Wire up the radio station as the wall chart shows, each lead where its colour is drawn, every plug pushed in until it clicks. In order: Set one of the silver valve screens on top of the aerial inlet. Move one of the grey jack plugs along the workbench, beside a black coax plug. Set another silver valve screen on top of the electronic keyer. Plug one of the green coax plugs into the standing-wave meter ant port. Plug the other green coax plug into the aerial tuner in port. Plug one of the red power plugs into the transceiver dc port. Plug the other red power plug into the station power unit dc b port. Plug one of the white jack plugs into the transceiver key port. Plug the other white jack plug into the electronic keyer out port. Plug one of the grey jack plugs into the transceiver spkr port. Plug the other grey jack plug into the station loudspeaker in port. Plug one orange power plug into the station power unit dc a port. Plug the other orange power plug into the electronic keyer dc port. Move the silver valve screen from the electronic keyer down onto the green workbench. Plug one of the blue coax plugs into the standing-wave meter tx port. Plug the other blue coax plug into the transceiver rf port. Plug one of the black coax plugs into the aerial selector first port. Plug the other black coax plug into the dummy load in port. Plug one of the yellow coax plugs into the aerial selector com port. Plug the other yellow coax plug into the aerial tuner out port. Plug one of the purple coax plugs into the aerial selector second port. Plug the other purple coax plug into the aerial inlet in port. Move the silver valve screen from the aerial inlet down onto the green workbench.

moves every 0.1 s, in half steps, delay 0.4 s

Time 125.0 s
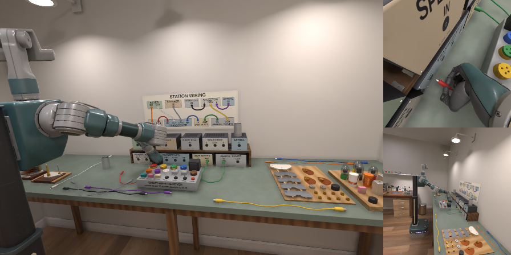C513 R427630548466584542591541493001t520535606i520555607m507546562r490544555l477543550e454555458

Rr500500501l501499500
hold
R497500501498500499500
R495504507494504500500
R493504513494504500500
R495502513496504501500
R499500510
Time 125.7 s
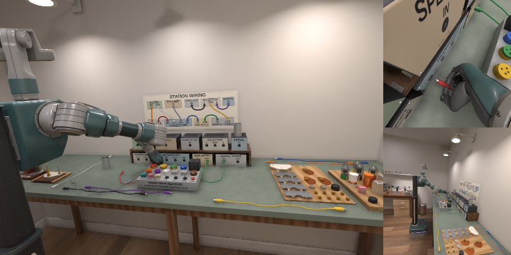C513 R428630548466584542591541492001t520535606i520555607m507546562r490543555l478542550e454555458

R500498506
R500498506
R497496508
R498494506
Rt500510495i501489493
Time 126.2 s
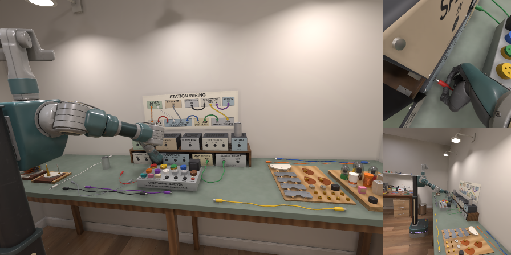C513 R428631551467586539591541489001t520535606i520555607m507546562r490543556l478542550e451555461

Rt501513493i502487491
Rt502516491i503484489
Rt502518489i504483487
R497496501t502522486i505480484
R498494506t502523485i505479483
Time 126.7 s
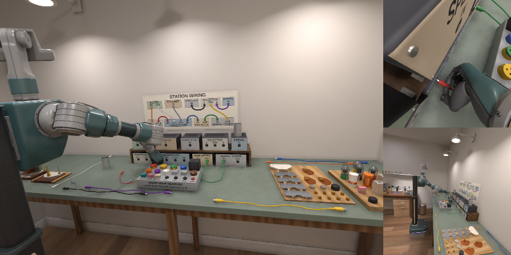C513 R428631552467586539591541489001t519535606i519555607m507546562r490543556l478542550e450555462

R500492506t503523484i506477482
Rt503524484i506476482
hold
hold
hold
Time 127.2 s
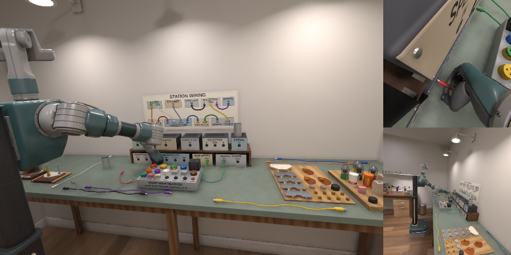C513 R428631552467586539591541489000t519536605i519556607m507546562r490543556l478542550e450555462

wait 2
R497494508t503526482i506476479
R499492510
R497492514t503526481i506475478
R498490516
R498490518
R500490519
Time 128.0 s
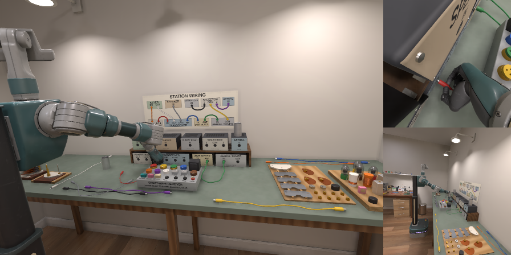C513 R428630552467586539591541488000t519536606i519555608m507546562r490543556l478542550e450555462

R498490518
hold
hold
R500486517
R500484517
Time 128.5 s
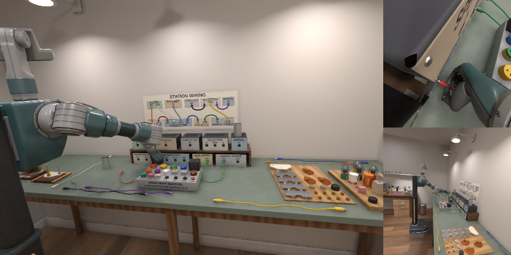C513 R428630553467586539591540488000t517536606i519556608m507546562r490543556l478542550e448555463

R499484521
R495484520
hold
hold
R495488515
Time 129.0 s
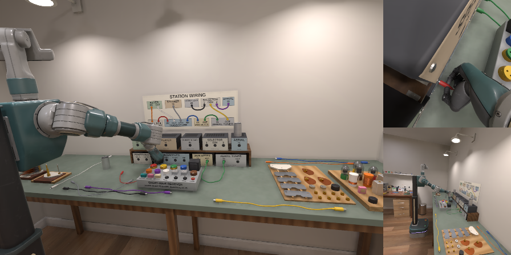C513 R429630554467586539591540488000t517537606i518556608m507546562r490543556l478542550e448555463

hold
Rt503520486i505478484
R497492508t501507496i502491496
R502498501t500499500i500500501
Ri500501500
R498500499t500498500i499502500
Rt501498500i500502499
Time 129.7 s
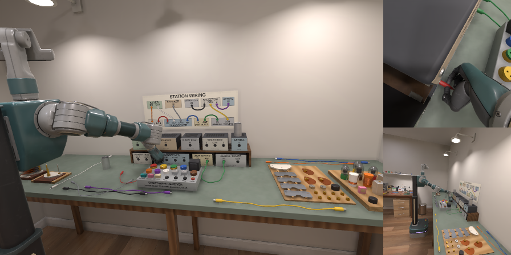C513 R429629554467586539591540488000t517537606i518557609m507546562r490543556l478542550e448555464

Rt501495501i499506499m500499502r500499501l500499501
Rt501492501i499508499m500498506r500499502l501497503
Rt500495500i499506499m500498507r500498506l500499504
R499498497t500499500i500502500m500499507r500499504l501499503
Ri500499500m500500506r500498506l501500506
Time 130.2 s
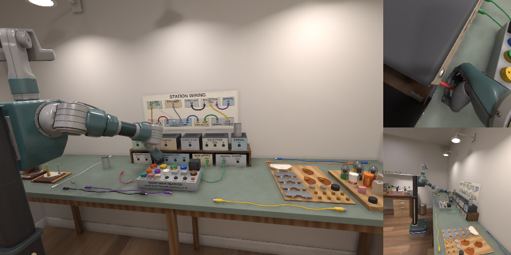C513 R429629555467586540591541489004t517534606i518560609m507546562r490543556l478542550e449555463

Rr500499505l501499504
R499498497m500500503l500500504
hold
Rr500500501
hold
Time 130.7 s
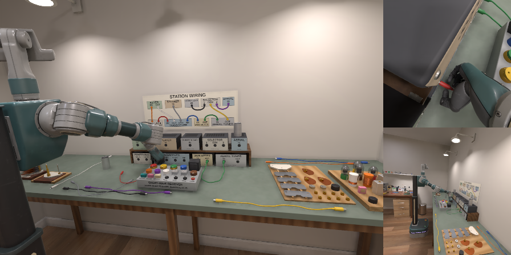C513 R429629554467586540591541489011t517529606i517566608m507543572r490541563l479539557e449555463

hold
R488480481499496496500t500498500i500501500e515486495
R471464462501492492500
R446464449503488486500t500499500
R423480443504486482500
R407492444504482478500
R403496445505482479500e480508514
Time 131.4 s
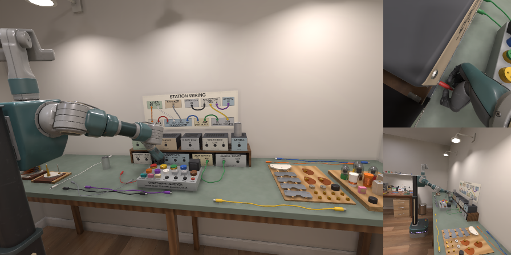C513 R428628553467586539591540489010t517529606i517566608m507543574r490540566l478539559e450554462

R404498443505482480500e477508517
R406496441507482481500e472512518
R406498441507480479500e465516522
R407496444507480479500e457518525
R410498447507482481500e453518526
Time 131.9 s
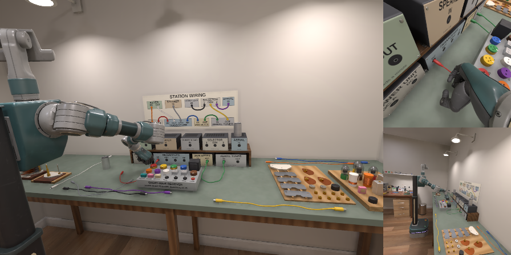C513 R410623539476589538597525503012t517528606i517566608m507543574r490540566l478539559e451554462

R417498452508484484500e452518523
R434498460507486487500
R449498469505490491500
R472498484
R489500494501498498500
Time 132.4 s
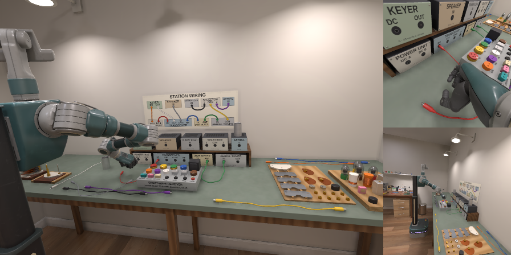C513 R388622525484590541598508520012t517528606i517566608m507543574r490540566l478539559e442557467

hold
hold
hold
hold
R496498499
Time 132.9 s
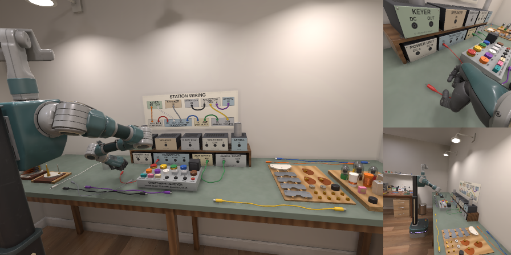C513 R377622519487589543596500528012t517528606i517566608m507543574r490540566l478539559e435560470

R496500501
hold
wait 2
R493512513500510500500
R489526526502522501500
R485540535502528501500
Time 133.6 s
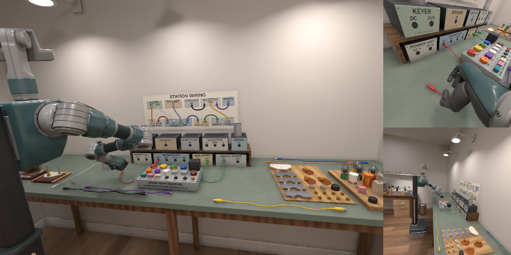C513 R377622519488589543596500528012t517528606i517566608m507543574r490540566l478539559e435560470

R487544536503528499500
R490542528501522498500e451540493
R493538519500512500500e465542484
R497530509e483534481
R499522504e490524486
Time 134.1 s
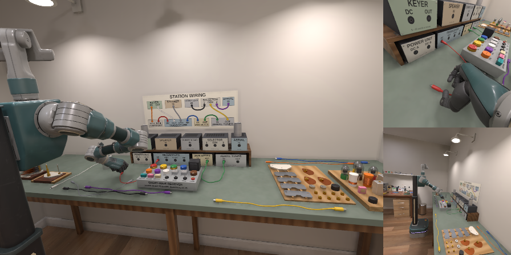C513 R376628525494589545599500514012t517528606i517566608m507543574r490540566l478539559e428564471

R497512501
R498504499
hold
hold
hold
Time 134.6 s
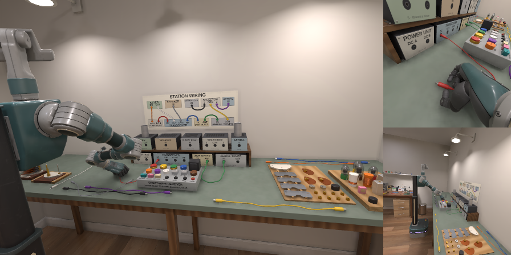C513 R375637529497589545600500506012t517528606i517566608m507543574r490540566l478539559e420573468

hold
R498500499
R498502499
hold
R497502497t500503500i500497500
Rt500505500i500495500
R499502497i501495500
Ri501495500
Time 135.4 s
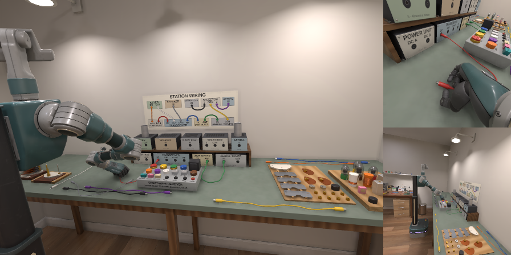C513 R375637529497589545600500506012t517528606i517566608m507543574r490540566l478539559e420574468

Ri501495500
Ri501495500
Rt500502501i501495500
R498502499t500499500i500499499
Rt501509495i501491494m500500498r500500499l501500499
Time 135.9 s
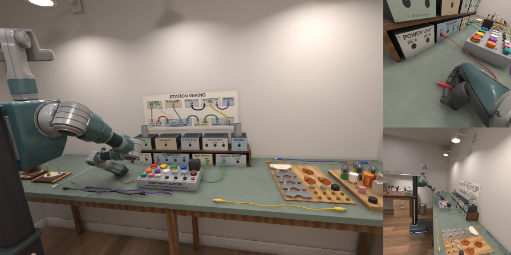C513 R375637529497589545600500506004t518533606i518560608m507543574r490540566l478539559e420574468

Rt502519489i503483487m500500497r500500497l501500497
Rt503525484i505478483m500500497
Rt502521487i504480486m500500497r500500497l501500497
Ri504481486m500500497r500500497l500500498
Rt501516490i503484489m500500497l500500498
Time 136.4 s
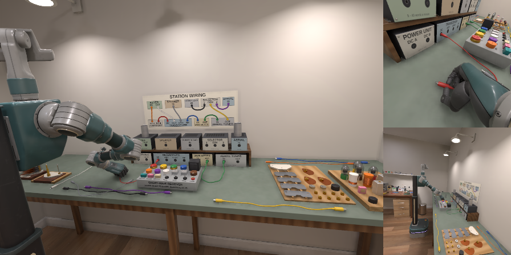C513 R375637529497589545600500506000t518534605i519556607m507543573r490540565l479539559e420574468

Rt502518489i504482488m500500497r500500497l500500498
Rt502520487i504480485m500500497l500501498
Rt503522485i505478483m500500497r500501497l500501498
Rm500500497l500501498
Rl500501498
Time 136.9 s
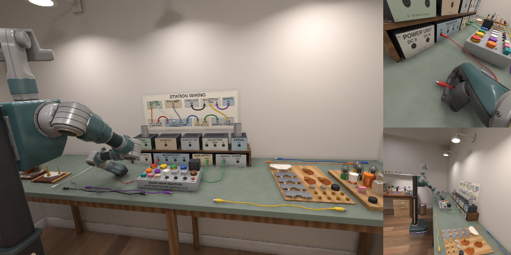C513 R375637529497589545600500506000t518536605i519556607m507544568r491540561l479539555e419574468

Rm500501498r499501499
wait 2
Rm500501499r500501499l500501499
R500490500
R504472501
R515454505501504504500t503521485i505479484r500501499
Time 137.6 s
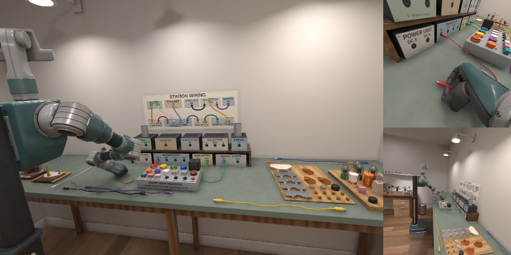C513 R375637529497589545600500506000t518536605i519556607m507545563r490542557l478541551e419574468

R533444514499510515500t502517489i504482488m500500499
R557446524496516522500t501513492i503486491m500501498r500501498l500501499e556472497
R574458537497520527500t500509495i502490494e563472490
R580472549498520529500t501509495m499500500r500501500e555476488
R574486562500522530500t501510494i502489493m500499501l500499501e537482490
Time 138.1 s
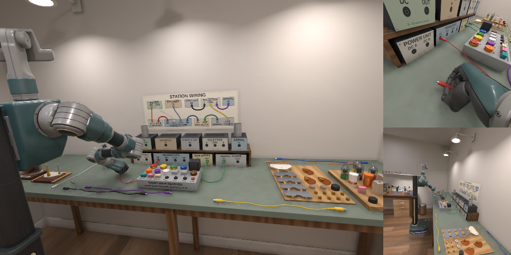C513 R377631530496589545600502504000t518536605i519556607m507545562r490543556l478542550e422572468

R565500561500520530500t501509495i502490494
R557520541501518528500t501512493i501487492m500500501r499500501l501499501
R551532522503516522500t502515491i500486490m500500501
R536532517504510514500t503518489i503483488
R518524515501506509500t502514491i502486491r500500499
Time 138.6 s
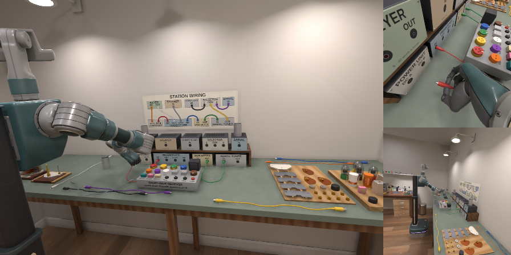C513 R395624542482587546595526486001t518535606i522556608m506545561r490544555l478543550e435566466

R506512508t502509494i502490494m500500499
Rt501509495
Rm499500500
hold
hold
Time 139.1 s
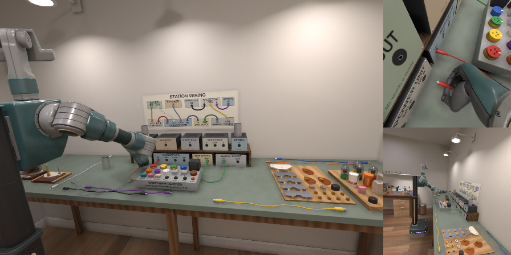C513 R404630549474584548588541477000t518535605i519556607m507545562r490544556l478542551e438568463

hold
hold
R498498512500494511500
R502496524501488522500
R505494527501486522500t501511493i502489493m501500501r500500501
R505494523501490515500t501510494i502490494
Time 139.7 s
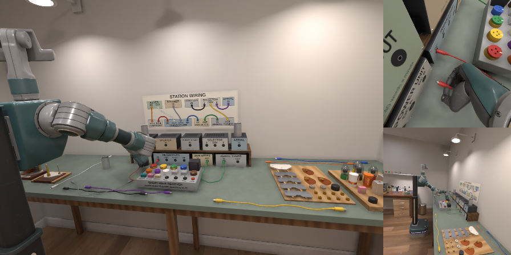C513 R405631549474584548588541477000t518535605i519556607m506545562r490543555l478542551e438568463

R500496517
R500498513
R497498509
R500498506
R500496506
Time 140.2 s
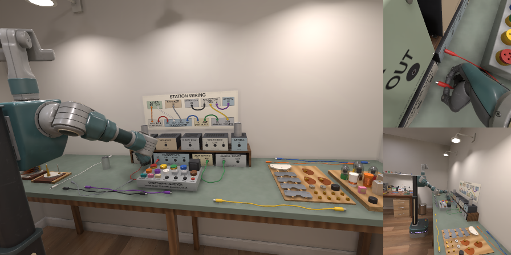C513 R405630554460579546584552484000t518535605i521556608m506545563r490543556l478542551e439567463

R498496506
Rt501511494i502489493
Rt502514492i503487491
Rt502516491i502484489
Rt502518489i501481486
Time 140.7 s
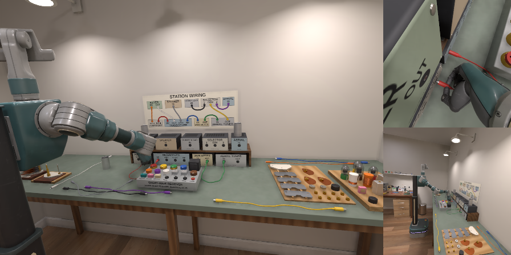C513 R405630557459579546584553484000t518535605i519556607m507545563r490543556l478542551e438567464

Rt503520487i504479484
R498498499t504523484i505477481
R499498504t504524483e497492508
R497496508t505526482i507474480
R499494510
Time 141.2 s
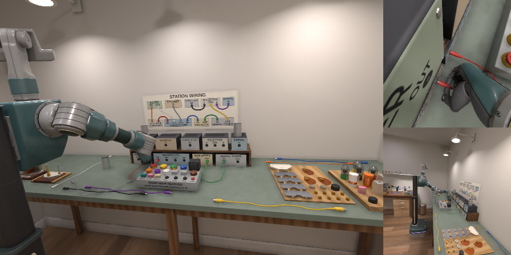C513 R405629557459579546583553484000t517536605i519556608m507545563r490543556l478542551e437566465

R500492513i507474479
R500492517
R500492519
hold
hold
